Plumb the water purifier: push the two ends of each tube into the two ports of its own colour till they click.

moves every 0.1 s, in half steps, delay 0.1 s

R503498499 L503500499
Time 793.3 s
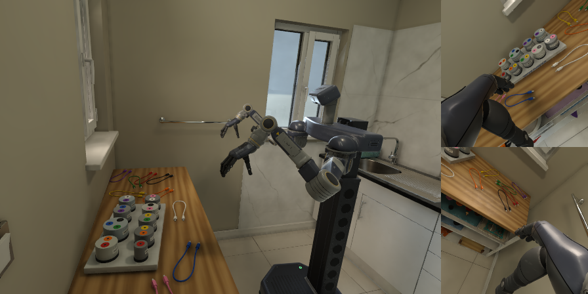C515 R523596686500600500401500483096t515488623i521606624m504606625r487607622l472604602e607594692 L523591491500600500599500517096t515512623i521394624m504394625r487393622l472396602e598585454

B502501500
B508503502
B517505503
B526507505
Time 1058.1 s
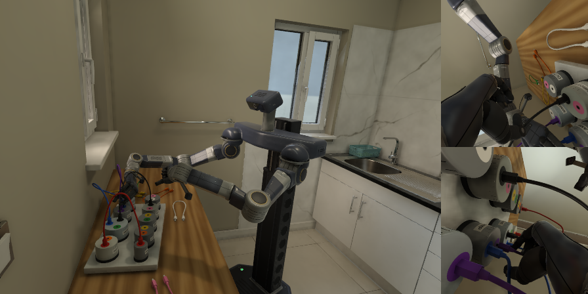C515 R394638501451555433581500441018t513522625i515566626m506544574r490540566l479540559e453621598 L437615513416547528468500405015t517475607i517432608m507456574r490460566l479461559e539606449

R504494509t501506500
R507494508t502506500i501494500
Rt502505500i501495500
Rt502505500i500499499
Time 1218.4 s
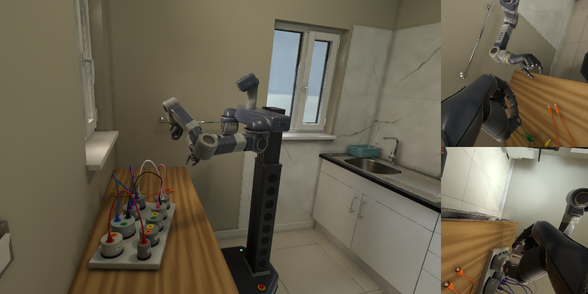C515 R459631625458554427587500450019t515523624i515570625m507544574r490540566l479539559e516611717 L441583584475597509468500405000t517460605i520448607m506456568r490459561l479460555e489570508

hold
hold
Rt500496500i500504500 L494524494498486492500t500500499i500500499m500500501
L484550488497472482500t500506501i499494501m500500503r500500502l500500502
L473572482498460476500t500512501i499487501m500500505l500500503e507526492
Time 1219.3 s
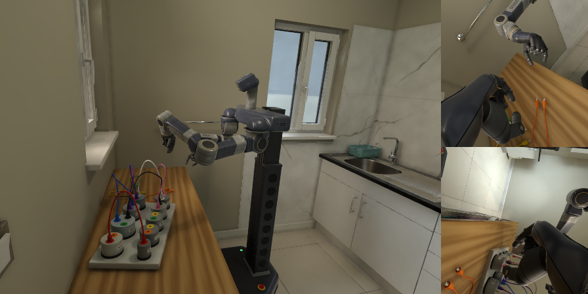C515 R459631625458554427587500450025t515520624i515574625m507544574r490540566l479539559e516611717 L434606579497600501509501400013t517473607i518433608m506456574r490459563l479460558e492579506

L468596475500446496500i499501500r499500502e524544482
L469596478498448503500l500501501e526542483
L472596477495448509500t500499500r500501501e525538484
L473596480490448513500e519530490
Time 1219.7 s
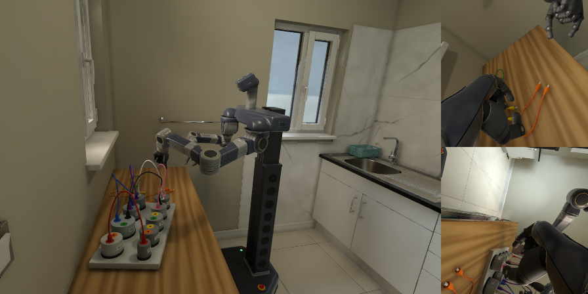C515 R459631625458554427587500450025t515520624i515574625m507544574r490540566l479539559e516611717 L427625574501600500543499410013t517473606i517434608m506456574r490459565l478460559e495586503

L473596480487448515500e514524496
L472594481485450519500
L472590481485456519500
L477578484488474514500
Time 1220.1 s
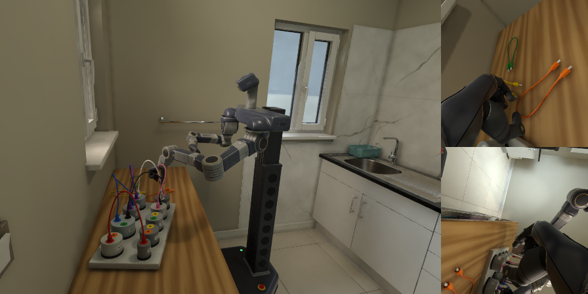C515 R459631625458554427587500450025t515520624i515574625m507544574r490540566l479539559e516611717 L420646569493599490574499433012t517472607i517434608m506456574r490460566l478461560e498592502

L480562486494490506500e495524516
L489536491
L499510495499500502500
L503500499499500502500
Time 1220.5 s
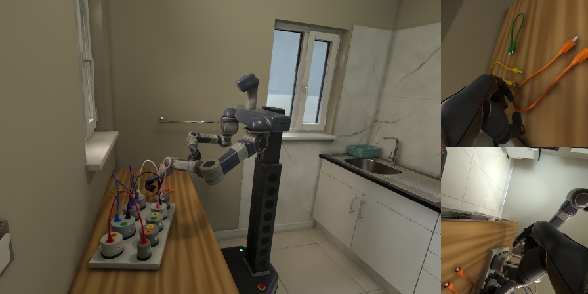C515 R459631625458554427587500450025t515520624i515574625m507544574r490540566l479539559e516611717 L415660566489598484582500443012t517472607i517434608m506456574r490460566l478461560e498598505

L503498499
L502502501
L504518505
L506538510
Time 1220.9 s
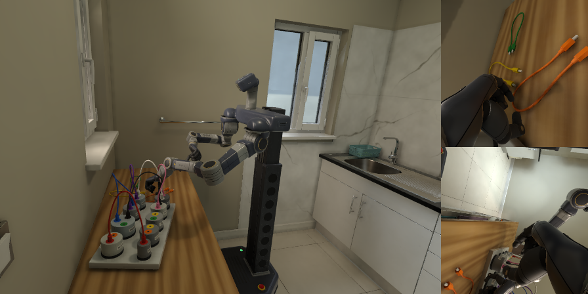C515 R459631625458554427587500450025t515520624i515574625m507544574r490540566l479539559e516611717 L415660567488598483582500443012t517472607i517434608m506456574r490460566l478461560e498599506

L506542510
L505538507500502500500
L505532503
L504526500
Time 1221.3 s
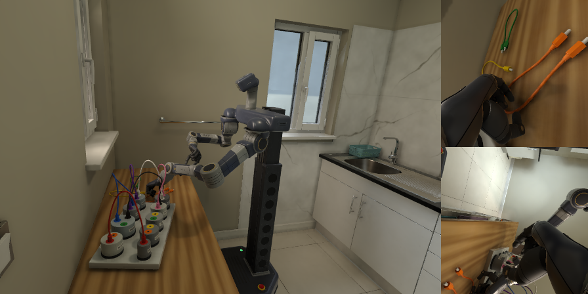C515 R459631625458554427587500450025t515520624i515574625m507544574r490540566l479539559e516611717 L416669569488598483582500442012t517472607i517434608m506456574r490460566l478461560e499604508

L503514499
hold
hold
Lt500496500i500504501
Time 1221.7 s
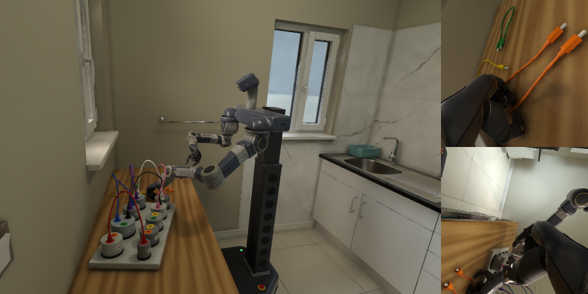C515 R459631625458554427587500450025t515520624i515574625m507544574r490540566l479539559e516611717 L416672569488598483582500442011t517472607i517435607m506456574r490460566l478461560e499605509

hold
Li500504501
Lt500497500i500505501
hold
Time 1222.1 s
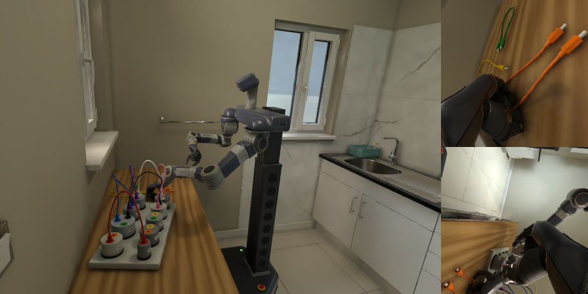C515 R459631625458554427587500450025t515520624i515574625m507544574r490540566l479539559e516611717 L416672569488598484582500442006t517468607i518438607m506456574r490460566l478461560e499605509

Lt500498500i500505501
Lt500498500i500505501
Lt500498500
Lt500497500i500505500
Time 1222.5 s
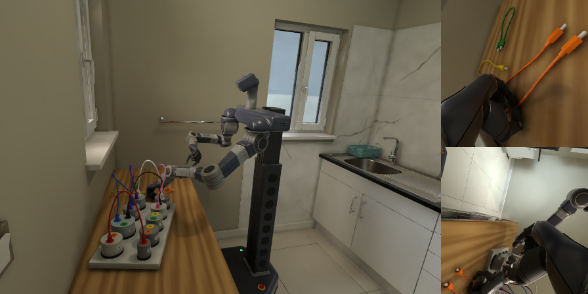C515 R459631625458554427587500450025t515520624i515574625m507544574r490540566l479539559e516611717 L416671569488598484582501442000t517465607i519444608m507456574r490460566l478461560e499605509

Lt500497500i500505500
Lt500497500
Lt500497500i500504500
Lt500496499i501505499
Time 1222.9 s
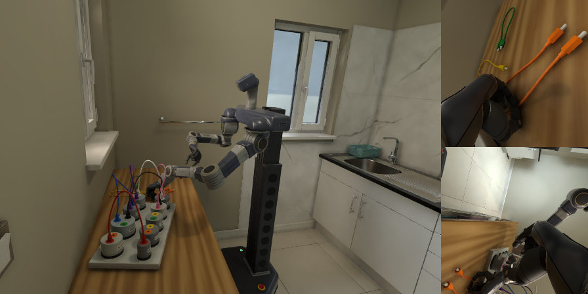C515 R459631625458554427587500450025t515520624i515574625m507544574r490540566l479539559e516611717 L416671569488598484582501442000t517463607i519447608m507456574r490460566l478461560e499605509

Lt500495499
Lt500499499i500501500
Lt501488493i502510493m500500498r500500499l501500498
Lt503479486i504519486m500500497r500500497
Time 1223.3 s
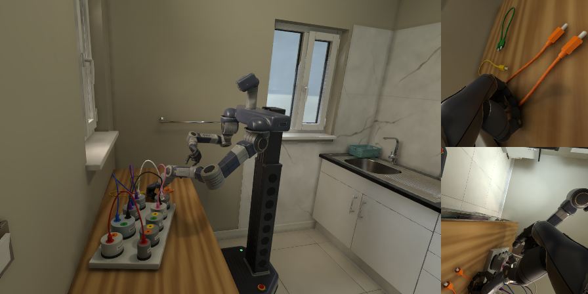C515 R459631625458554427587500450025t515520624i515574625m507544574r490540566l479539559e516611717 L416671569488598484582500442000t518462607i519447608m507456574r490460565l478461560e499605509

Lt504473479i506524480l501499497
L504500498m500500497r500500497
L504494498m500500497r500500497l501499497
L504482498m500500497e497486494
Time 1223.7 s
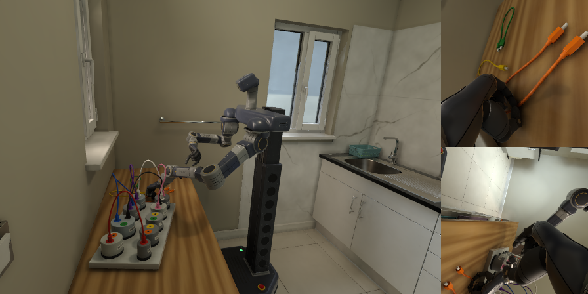C515 R459631625458554427587500450025t515520624i515574625m507544574r490540566l479539559e516611717 L416671569488598483582500442000t518462607i519447608m507456571r490460562l479460557e499605509

L503466499499504502500t504474480m500500497r500500497l500500498e494476490
L503452499499508502500t503478484i505520484m500500497r500499497l500500498
L503440499499514502500t503481488i504517488m500500497l500500498
L504426498498518503500t502485491i503514491m500500497r500499497l500499498
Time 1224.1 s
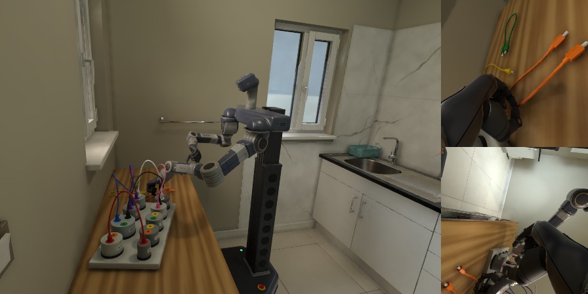C515 R459631625458554427587500450025t515520624i515574625m507544574r490540566l479539559e516611717 L416663569487598483579500439000t518462608i519448609m507456567r490460559l479460554e498600507

L504414498497522505500t502484490i503515490m500500497l500499498
L503406499497528505500t502485490i503514490m500500497r500499498l500499498e495446481
L503400499495534504500m500499498e497442482
L504398498494538506500r500498499l500499499e499452486
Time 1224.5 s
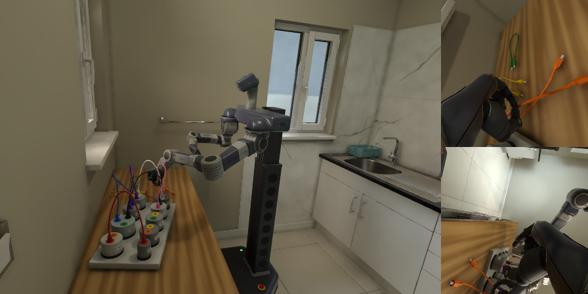C515 R459631625458554427587500450025t515520624i515574625m507544574r490540566l479539559e516611717 L416645569480597484566501425000t518462608i519448609m507456563r490459556l478459552e498591502

L505398499496540507500t502483489i503515489e500456488
L507400500496540507500t503481487i504517487
L511400502496540507500t503478485i504519485
L518404506496542507500t504476482i505521482
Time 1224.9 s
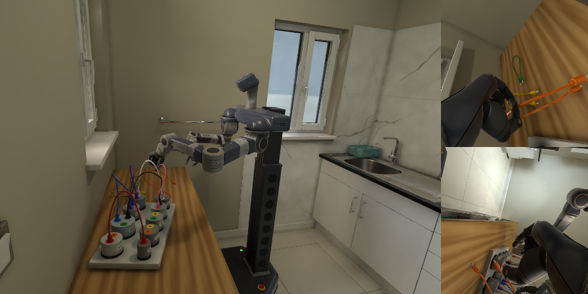C515 R459631625458554427587500450025t515520624i515574625m507544574r490540566l479539559e516611717 L417620569470595489538501407000t517462608i519448609m507455563r490457556l478458551e498580499

L525410512498542508500t504474480i506523480e495472501
L536416518498542508500t505472477i507525477e498474499
L543420522498540508500e497476501
L551426527500540507500e496482502
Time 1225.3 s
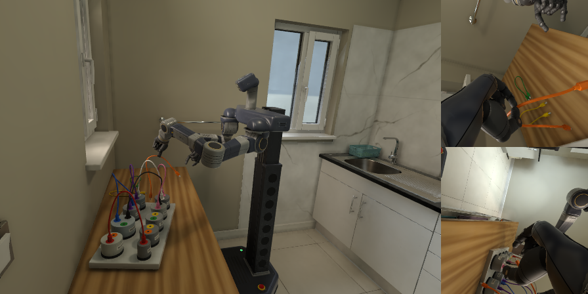C515 R459631625458554427587500450025t515520624i515574625m507544574r490540566l479539559e516611717 L422603572462593497511501401000t518462608i519448609m507455563r490457556l478458551e498575499

L556434530500540507500e496484502
L556446530500536507500
L553456528500530504500
L546462524500524504500t504474479i506524479
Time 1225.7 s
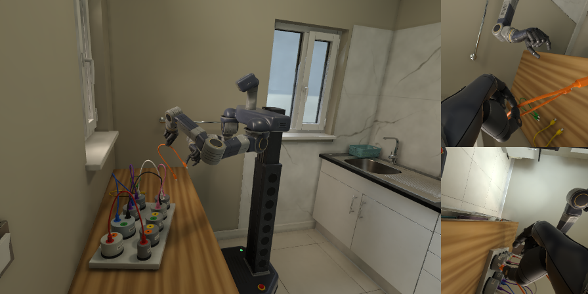C515 R459631625458554427587500450025t515520624i515574625m507544574r490540566l479539559e516611717 L434590579458590508483501402000t518462608i519448609m507455563r490457556l478458551e497572499

L538470522501520503500t504476482i506522482
L528478516501516503500t503479486i505519486m500499499r499499499l500500499
L520486509501510503500t502484489i503515489m500499498
L513492505500506500500t502485490i503514490m500500499e500494500
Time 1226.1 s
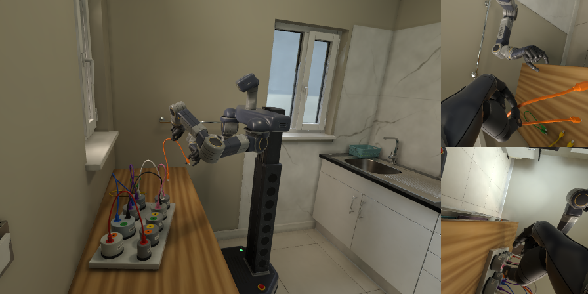C515 R459631625458554427587500450025t515520624i515574625m507544574r490540566l479539559e516611717 L441584583457589514469500405000t517462608i519448609m507454562r490457555l478458550e496570500

hold
Lm500501501l501500501
Lr500500501
hold
